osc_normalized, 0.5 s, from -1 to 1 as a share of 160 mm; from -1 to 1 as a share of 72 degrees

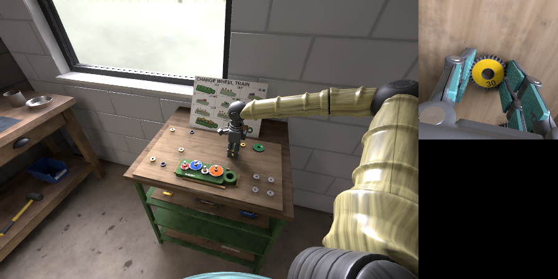R 656 -483 32, 0 0 -100, 70 -71 0, 46. Base. Head -29 40. Camera 125 -43 675, 67 -38 -64, -49 -87 0

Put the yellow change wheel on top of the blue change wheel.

[0.000, 0.021, 0.280, 0.001, 0.001, 0.000, 0.36, 0.000, 0.000, 0.000, 0.000, 0.000]
